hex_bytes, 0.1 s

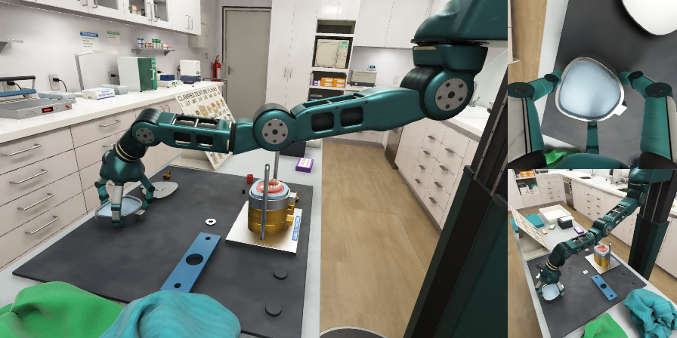R -309 375 608, -12 99 -1, 94 11 -32, 90, tips 0 -56 152, 44 26 152, -47 27 152. Base. Camera 1287, 2 38 93, 100 -5 0

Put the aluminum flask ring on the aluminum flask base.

7FF7F27AC8008008007D0800800800800800800800800800800800800
